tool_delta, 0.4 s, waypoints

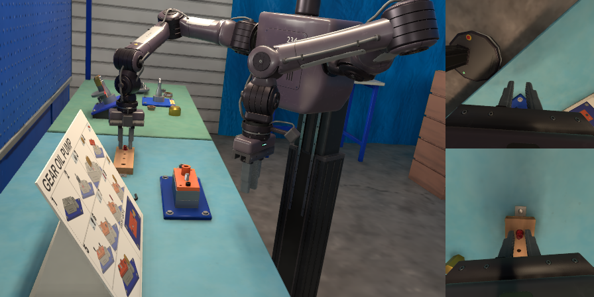R -280 465 1389, 0 100 0, 96 0 30, 21. L 102 381 935, 0 100 0, -58 0 -81, 22. Base. Camera 1343, 3 30 95, 99 -11 0

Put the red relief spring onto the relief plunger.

R500500490499500499489 L501499500500500500500 B500500500
